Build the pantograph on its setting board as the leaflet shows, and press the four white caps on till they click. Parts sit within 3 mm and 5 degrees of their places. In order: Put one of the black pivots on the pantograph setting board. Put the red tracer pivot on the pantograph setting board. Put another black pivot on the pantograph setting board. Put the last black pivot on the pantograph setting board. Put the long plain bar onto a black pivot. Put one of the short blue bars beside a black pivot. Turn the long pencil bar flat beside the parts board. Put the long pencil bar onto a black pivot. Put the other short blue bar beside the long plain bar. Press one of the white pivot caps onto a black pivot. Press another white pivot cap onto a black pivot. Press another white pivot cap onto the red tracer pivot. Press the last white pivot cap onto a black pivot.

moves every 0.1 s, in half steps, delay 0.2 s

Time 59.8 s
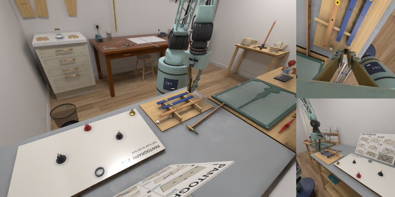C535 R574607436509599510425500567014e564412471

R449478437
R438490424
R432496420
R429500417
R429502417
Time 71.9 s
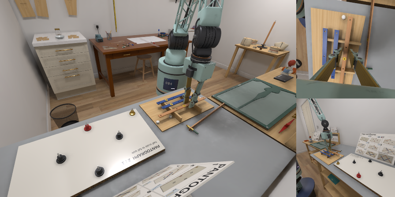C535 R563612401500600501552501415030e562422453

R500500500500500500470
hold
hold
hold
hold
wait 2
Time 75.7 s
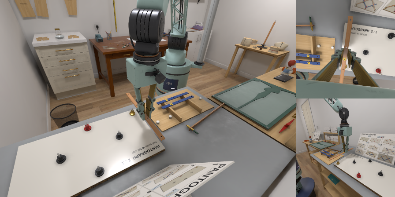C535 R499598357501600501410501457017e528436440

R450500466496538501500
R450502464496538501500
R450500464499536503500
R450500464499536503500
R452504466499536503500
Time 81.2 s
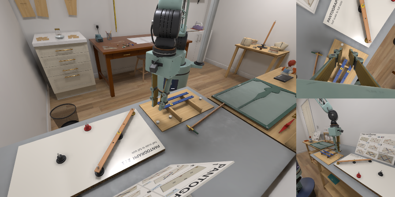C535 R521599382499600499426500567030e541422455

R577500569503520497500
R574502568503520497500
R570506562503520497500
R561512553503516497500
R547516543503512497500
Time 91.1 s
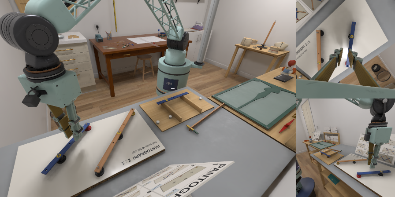C535 R439600334500600501405500530026e494465425

R605496536508512497500
R605498536509512495500
R603500536509512495500
R603500536508512493500
R605500536506512494500
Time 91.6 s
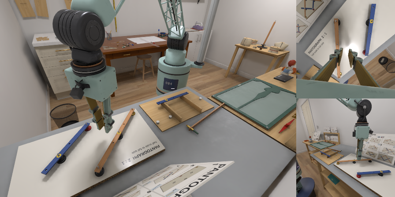C535 R467599343501600505409499541026e510452429

R605500534506514494500
R605500536508514493500
R605500534508512493500
R605500534506512494500
R605498534506512494500
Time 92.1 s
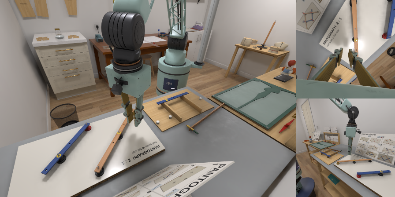C535 R496599353505599509414499552026e524443433

R605498536508512493500
R605500534508512493500
R605500534506512494500
R605500534506514494500
R607500533506514492500
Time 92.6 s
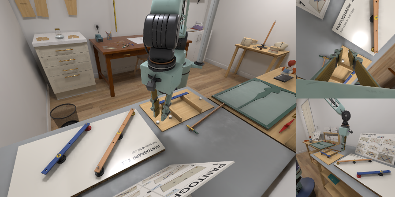C535 R524599362508599512421499561026e537436436

R605500534506512492500
R605500534506512492500
R607500533506512492500
R605500536506512492500
R603506534506512492500
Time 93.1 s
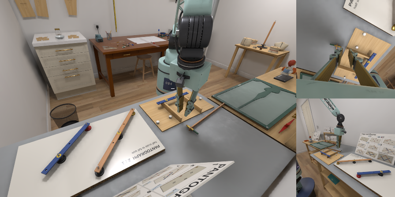C535 R552599371513598515429499570026e551431440

R597512530504512492500
R583522526504510492500
R567528521504508492500
R542532511502506495500
R523530505502504495500
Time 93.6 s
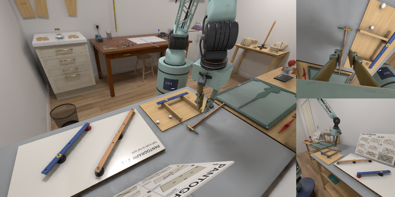C535 R576604379518597516436499577026e561430441

R509524501501502496500
R503516501
hold
hold
R499500498
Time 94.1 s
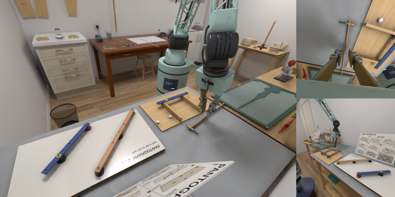C535 R579609380520597517437499578026e562433437

hold
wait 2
R500508500
R500518500
R500530500
R500536500
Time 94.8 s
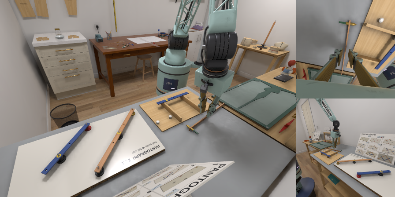C535 R579611380520597517437500578026e562434436

R500536500
R500528500
R500518500
R500510500
R500504500
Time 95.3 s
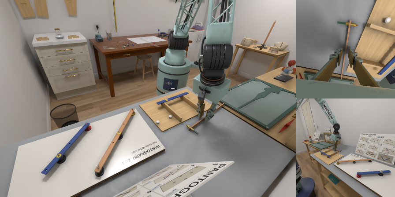C535 R579619380520597517437500578026e562438431

hold
R500500500500500500474
hold
hold
hold
hold
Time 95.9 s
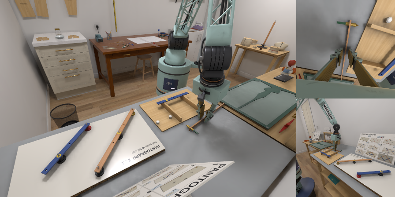C535 R579619380520597517437500578012e562439430

hold
hold
hold
R500488500
R500474500
R500452500
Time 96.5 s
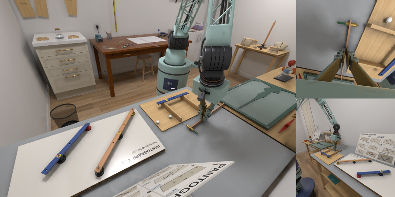C535 R579618380520597517437500578004e562438431

R500438500
R496434501499500498500
R491446503496500495500
R479464507490502491500
R472480510483504487500
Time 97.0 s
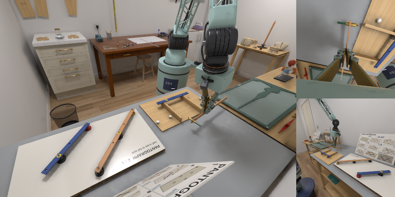C535 R578604380521597514437502578004e561429442

R463496515477506483500
R459502516476506481500
R457504517477506483500
R460504514478506484500
R460506514478506484500
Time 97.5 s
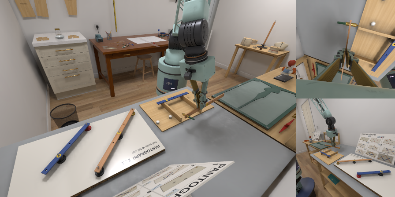C535 R569602384535593494443526578004e549423452

R460506514478504484500
R461506516478504484500
R461506516477504483500
R462506513477504483500
R466506512480504486500
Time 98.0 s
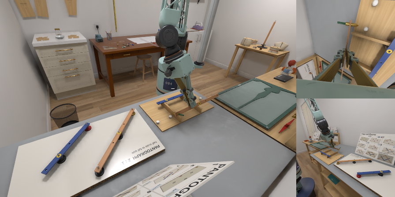C535 R558603388548584473452550572004e533424454

R475510508485504488500
R483518506489502493500
R489522504494500496500
R494526502497500499500
R498522501
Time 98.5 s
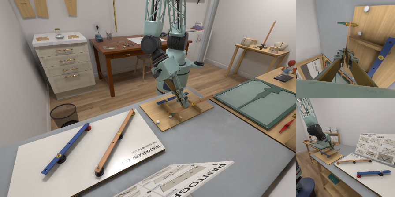C535 R552607390554574461459564565004e519430451

R500516500
R500508500
hold
hold
hold
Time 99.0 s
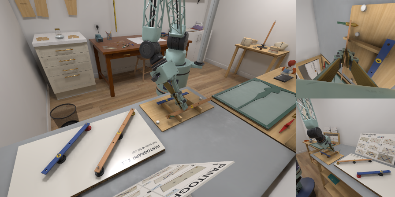C535 R552611390554574461459564565004e518433447

R500500500499500498536
hold
R500500500500500500500
hold
hold
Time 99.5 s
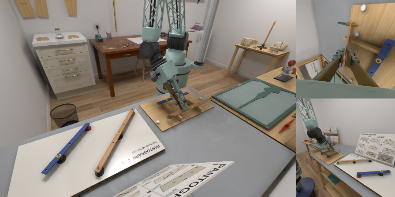C535 R552611390555574461460564565026e517433447

hold
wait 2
R493492505
R488484508501500502500
R485478512
R487480511503500503488
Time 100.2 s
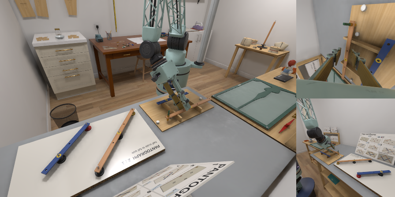C535 R551610391554574461460564565042e518431450

R492486507507500508500
R503492501509500514500
R508498499513502519500
R510498499516502522500
R514498497517502524500
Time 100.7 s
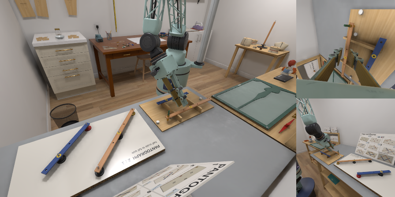C535 R549606392549580465455558568030e525425456

R512500498517502524500
R512500498517502524500
R509498497516504522500
R510498499514504521500
R510500499513502519500
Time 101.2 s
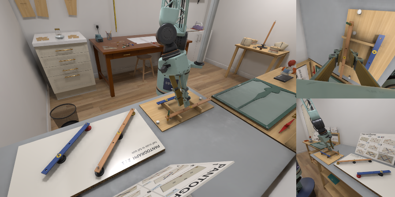C535 R552605392531592477447537577030e541420459

R510500499512502517500
R508500497514504516500
R508500497514504516500
R509502497514504516500
R510500499515504518500
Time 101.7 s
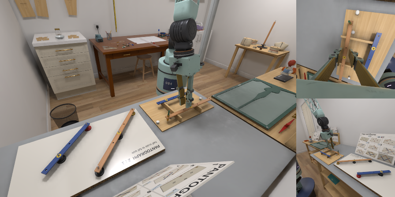C535 R554605391516598488445519582030e551419458

R508500499514504516500
R506500498511504513500
R503500501508502510500
R504500501505502507500
hold
